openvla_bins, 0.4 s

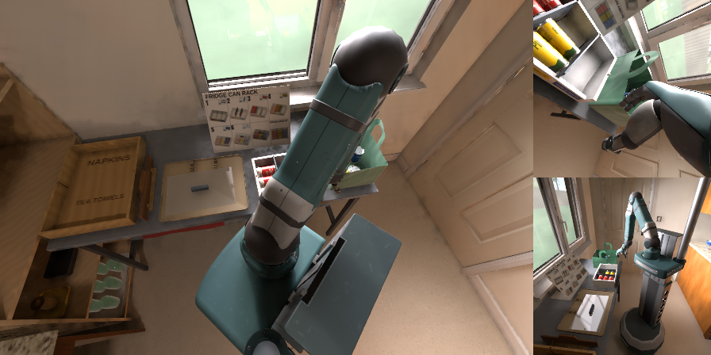R 273 16 862, 42 59 69, 11 -79 60, 70, tips 15 4 125, 21 89 126, 4 89 125. Base. Head -52 58. Camera 1742, 0 -53 -85

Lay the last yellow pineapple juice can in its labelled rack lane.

128 128 128 128 128 128 186 128 128 128 128 128 128 128 128 128 128 128 123 128 128
